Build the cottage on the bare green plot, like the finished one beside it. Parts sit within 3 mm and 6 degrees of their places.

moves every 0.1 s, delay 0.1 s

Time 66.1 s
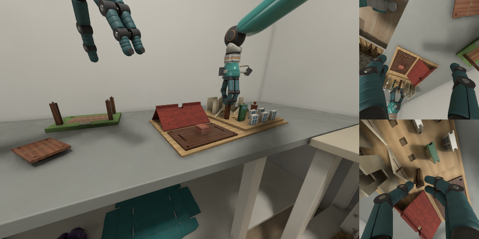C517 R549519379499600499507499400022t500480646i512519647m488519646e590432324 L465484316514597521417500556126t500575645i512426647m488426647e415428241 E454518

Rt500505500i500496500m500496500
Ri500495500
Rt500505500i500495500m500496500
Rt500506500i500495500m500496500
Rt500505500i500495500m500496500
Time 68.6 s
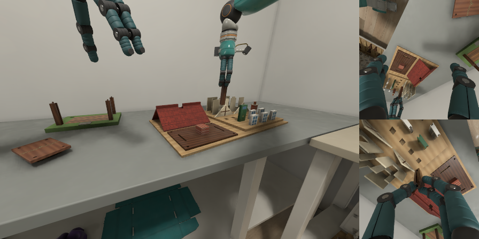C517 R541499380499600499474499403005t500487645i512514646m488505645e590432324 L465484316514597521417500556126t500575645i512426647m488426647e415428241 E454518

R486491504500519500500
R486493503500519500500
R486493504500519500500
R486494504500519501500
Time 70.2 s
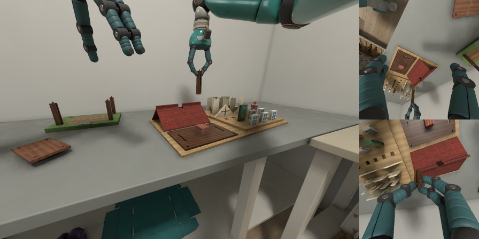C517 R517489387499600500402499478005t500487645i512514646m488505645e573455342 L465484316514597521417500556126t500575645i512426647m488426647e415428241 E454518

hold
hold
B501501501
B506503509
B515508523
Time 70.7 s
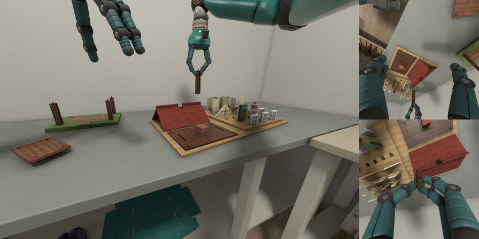C517 R517489387499600500402499480005t500487645i512514646m488505645e571455343 L465484316514597521417500556126t500575645i512426647m488426647e414428241 E454518

B524514538
B533519551
B539523562
R499500500 B542526568
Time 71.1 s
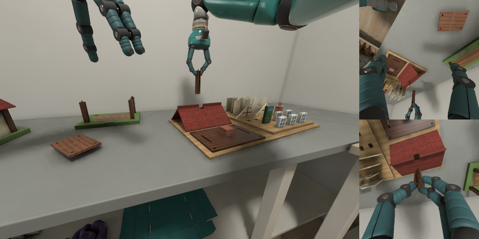C517 R517489387499600500402499480005t500487645i512514646m488505645e567455345 L465484316514597521417500556126t500575645i512426647m488426647e412428239 E454518

B543526569
B541525565
B537522559
B531518549
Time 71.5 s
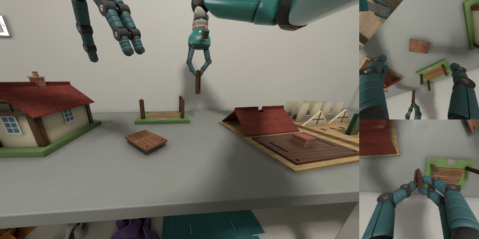C518 R517489387499600499402499480005t500487645i512514646m488505645e568455344 L465484316515597521417500556126t500575645i512426647m488426647e413428239 E454518

B522513535
B512507519
hold
hold
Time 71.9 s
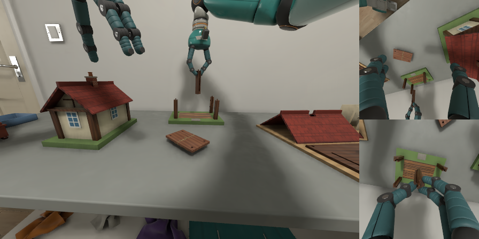C517 R517489387500600500402499480005t500487645i512514646m488505645e574455342 L465484316515597521417501556126t500575645i512426647m488426647e416428241 E454518

hold
hold
hold
Rt500502500i500494498
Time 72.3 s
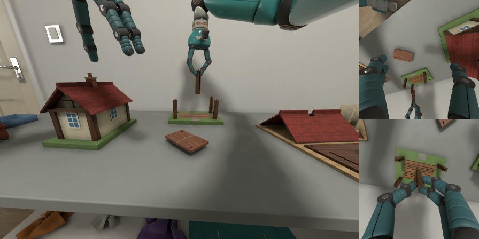C517 R517489387499600500402499480005t500487645i512514646m488505645e573455342 L465484316514597521417500556126t500575645i512426647m488426647e415428241 E454518

hold
hold
Rt500504499m500499500
hold
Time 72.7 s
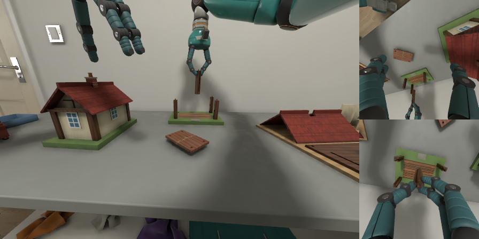C517 R517489387499600500402499480006t500486645i512513646m488505645e573455342 L465484316514597521417500556126t500575645i512426647m488426647e415428241 E454518

R499501502500501500500
R496504505500504500500
R491509509500508500500
R487514515499512501500
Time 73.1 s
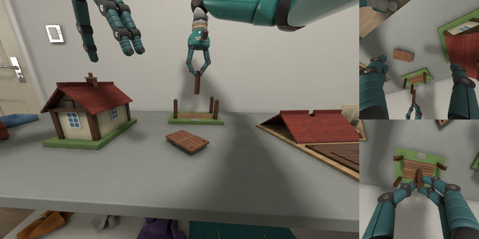C517 R516491388499600500401499484005t500487645i512513646m488504645e570457344 L465484316514597521417500556126t500575645i512426647m488426647e415428241 E454518

R484517518499515501500
R483518519500517501500
R483518520500517501500
R483518520500517501500
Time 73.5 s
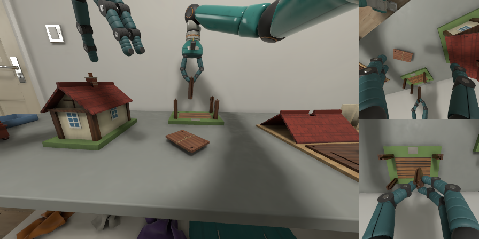C517 R509498396497600499400497508005t500487645i512513646m488504645e560463347 L465484316514597521417500556126t500575645i512426647m488426647e415428241 E454518

R483519520500517500500
R483519520500517500500
R483518520501516501500
R484519519501516501500
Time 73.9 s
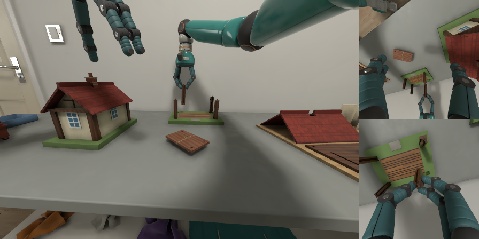C517 R501506405496600498406497533005t500487645i512513646m488504645e547467349 L465484316514597521417500556126t500575645i512426647m488426647e415428241 E454518

R486520516500514501500
R491519511500509501500
R495514506501504500500
hold
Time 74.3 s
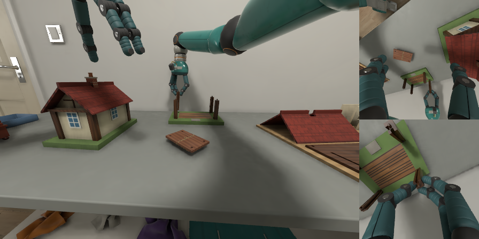C517 R496514411495600499413496549005t500487645i512513646m488504645e539469349 L465484316514597521417500556126t500575645i512426647m488426647e415428241 E454518

hold
hold
hold
hold
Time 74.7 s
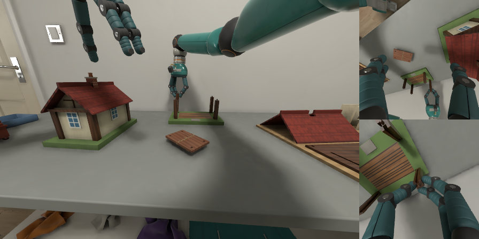C517 R496515411495600500413496549005t500487645i512513646m488504645e539469350 L465484316514597521417500556126t500575645i512426647m488426647e415428241 E454518

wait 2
R500501500500501499500
R501501501500502498500
R500501501500501497500
R500501500500501497500
R500503500
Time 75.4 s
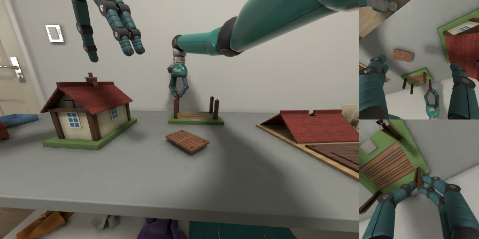C517 R496515412498600500414498551005t500487645i512513646m488504645e536469349 L465484316514597521417500556126t500575645i512426647m488426647e415428241 E454518

R500504500
R500505500
R500505500
R500506500
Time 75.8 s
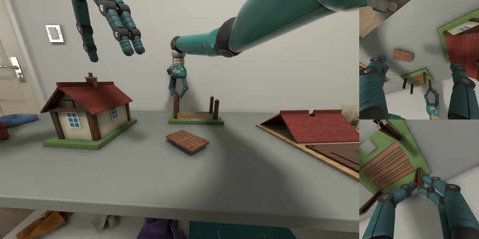C517 R496517412499600500414499551005t500487645i512513646m488504645e537470349 L465484316514597521417500556126t500575645i512426647m488426647e415428241 E454518

R500506500
R500504500
hold
hold
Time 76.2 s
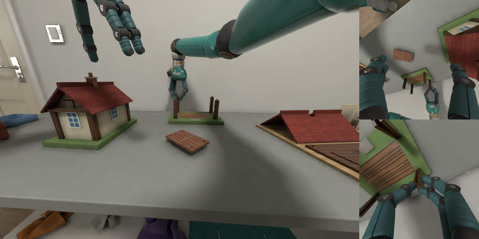C517 R496519412499600500414499551006t500486645i512514646m488504645e537471349 L465484316514597521417500556126t500575645i512426647m488426647e415428241 E454518

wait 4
Rt500502499i500497499
Rt500500499i500499500
Rt500498500i500502500m500502500
Rt500497500i500503500m500503500
Rt500496500i500504500m500505500
Rt500494500i500506500m500511501
Rt500496500i500503500m500511501
Rm500509501
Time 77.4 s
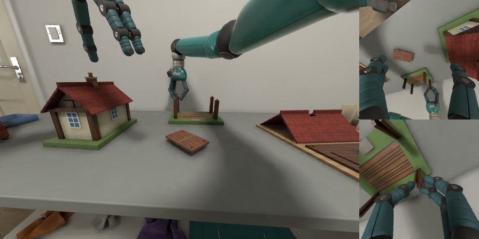C517 R496519412499600500414499551017t500481645i512519647m488512645e537471349 L465484316514597521417500556126t500575645i512426647m488426647e415428241 E454518

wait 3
Rm500501500
hold
hold
R500491500
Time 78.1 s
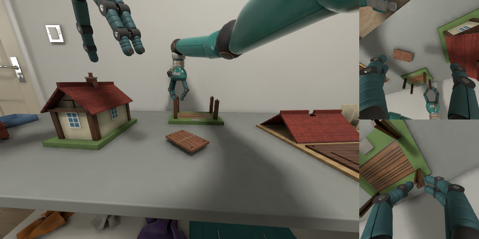C517 R496519412499600500414499551022t500480645i512519647m488519646e537471349 L465484316514597521417500556126t500575645i512426647m488426647e415428241 E454518

R502480499
R512473496500503500500
R524473491500506500500t500504500i500496500m500497500
R538483487500509501500t500502500i500498500m500499500e551494497
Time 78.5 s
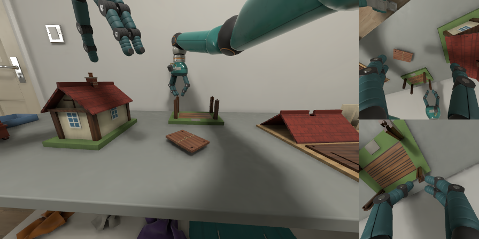C517 R500510410499600500416499554022t500480645i512519647m488519646e544467350 L465484316515597521417500556126t500575645i512426647m488426647e415428241 E454518

R546495484500511501500t500505499i500496499m500496499
R549500482500512501500t500501500i500499500m500500501
R549501481500512500500t500503499i500497499m500498499
R548501482500512500500t500500501i500499501m500499501
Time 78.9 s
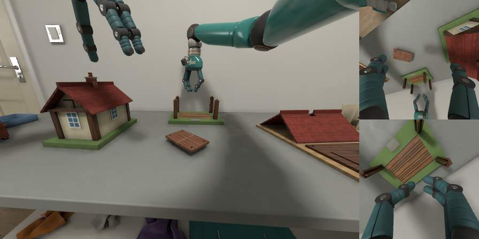C517 R520508403498600501426498567016t500484645i512516646m488517646e570463345 L465484316515597521417500556126t500575645i512426647m488426647e415428241 E454518

R545501483500511501500t500502500i500499500m500498500
R535500486500508501500t500500501
R523500491500505500500
R511500496499503500500t500499500
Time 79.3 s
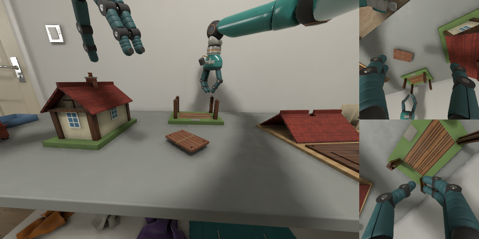C517 R537508397498600502436497577013t500485645i512515646m488515646e584449336 L465484316514597521417500556126t500575645i512426647m488426647e415428241 E454518

R504501499
hold
hold
hold
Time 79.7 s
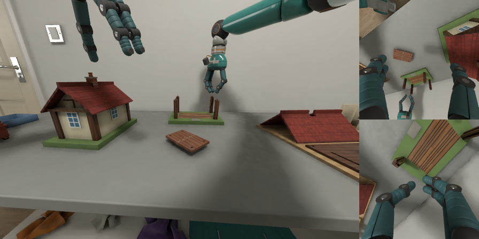C517 R539508396498600501438498578014t500484645i512515646m488515646e584448335 L465484316514597521417500556126t500575645i512426647m488426647e415428241 E454518

hold
B498498496
B494494485
B487488469
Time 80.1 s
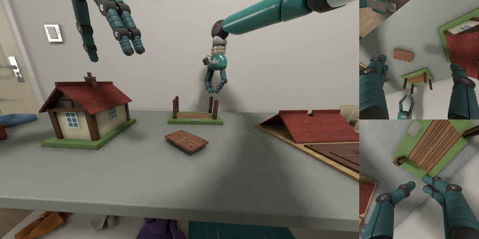C517 R539508396498600501438498578014t500484645i512515646m488515646e585448335 L465484316515597521417500556126t500575645i512426647m488426647e416428241 E454518

B481482454
B476477443
B472474436
B470473432
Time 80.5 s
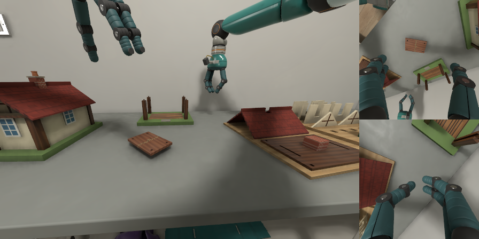C518 R539509396498600501438498578014t500484645i512515646m488515646e585448335 L465484316515597521417500556126t500575645i512426647m488426647e415428241 E454518

B471473432
B473475437
B477479446
B483484458
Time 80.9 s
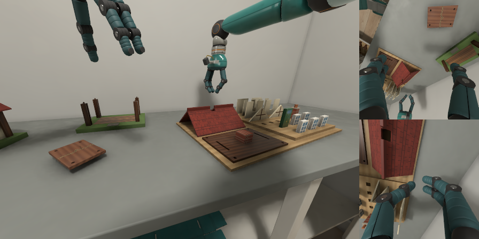C518 R539509396497600501438498578014t500484645i512515646m488515646e584448335 L465484316514597521417500556126t500575645i512426647m488426647e415428241 E454518

B489490472
B495496488
hold
hold
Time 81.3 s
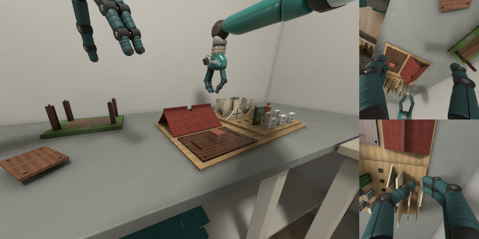C517 R539508396498600501438498578014t500484645i512515646m488515646e584448335 L465484316514597521417500556126t500575645i512426647m488426647e415428241 E454518

hold
hold
hold
hold
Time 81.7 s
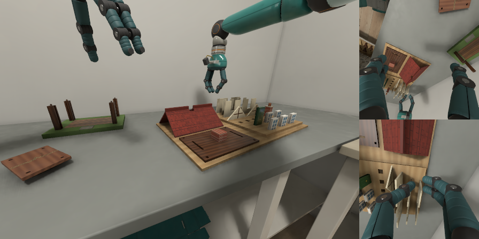C517 R539508396498600501438498578014t500484645i512515646m488515646e584448335 L465484316514597521417500556126t500575645i512426647m488426647e415428241 E454518

hold
R506501505500502500500
R514502510500504500500
R524504517500506500500
R531505523500508501500
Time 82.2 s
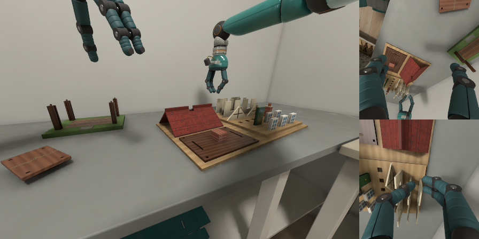C517 R543509399498600501441498581014t500484645i512515646m488515646e584450336 L465484316514597521417500556126t500575645i512426647m488426647e415428241 E454518

R534507525501509501500
R532509523501509500500
R522511516500506499500
R511513508500503499500
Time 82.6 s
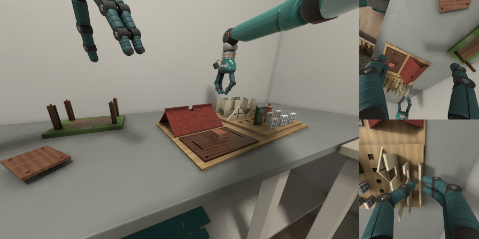C517 R557512410497600502452497588014t500484645i512515646m488515646e582456338 L465484316514597521417500556126t500575645i512426647m488426647e415428241 E454518

R504508503
hold
R500500500
R500500500
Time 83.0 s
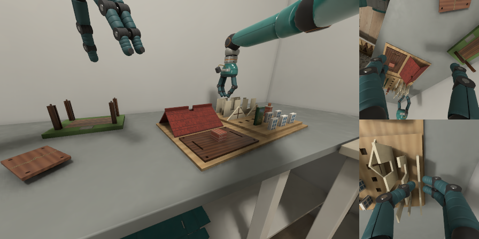C517 R558515411498600502453497588014t500484645i512515646m488515646e582457338 L465484316514597521417500556126t500575645i512426647m488426647e415428241 E454518

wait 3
R499505500
R498510500501499500500
R499512500
R500510500
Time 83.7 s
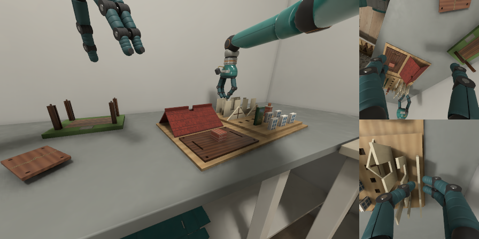C517 R558518411498600503453496588014t500484645i512515646m488515646e583458338 L465484316514597521417500556126t500575645i512426647m488426647e415428241 E454518

R500507500
hold
hold
Rt500504500i500497500m500496500
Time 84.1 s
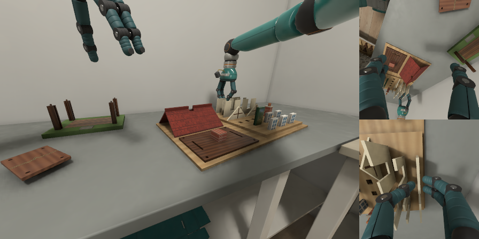C517 R558520411498600503453496588014t500484645i512515646m488515646e583459338 L465484316514597521417500556126t500575645i512426647m488426647e415428241 E454518

Ri500496500m500495500
Rt500505500i500496500
Rt500505500i500496500m500495500
Rt500504500i500496500m500495500
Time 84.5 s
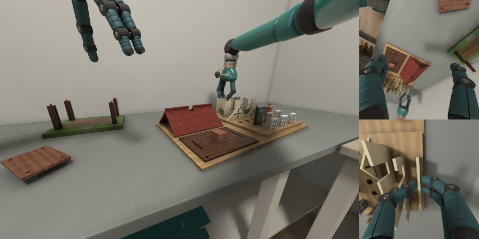C517 R558520411498600503453496588004t500489645i512511646m488510647e583459338 L465484316514597521417500556126t500575645i512426647m488426647e415428241 E454518

Rt500505500i500496500m500495500
Rt500499500i500495500m500500499
Rt500509496i500494498m500493497
Rt500518490i500488494m500486493
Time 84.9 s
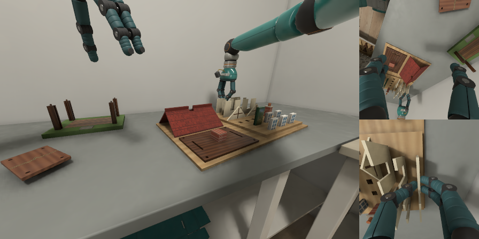C517 R558520411498600503453496588002t500489646i512508647m488508647e583459338 L465484316514597521417500556126t500575645i512426647m488426647e415428241 E454518

Rt500525486i500484491m500481491
Ri500484491
Ri500483491
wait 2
R500494500
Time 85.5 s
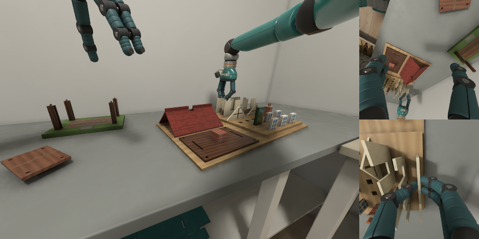C517 R558520411498600503453496588000t500492645i512508646m488508646e583459338 L465484316514597521417500556126t500575645i512426647m488426647e415428241 E454518

R499487499
R496479498500502500500
R491474496500504500500
R480469491500507501500
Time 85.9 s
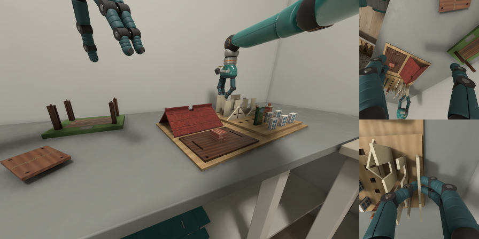C517 R557514410498600503454496589000t500492645i512508646m488508646e583456338 L465484316514597521417500556126t500575645i512426647m488426647e415428241 E454518

R470467486500510501500
R464468482500512500500
R461472481500513500500
R460477481500514500500
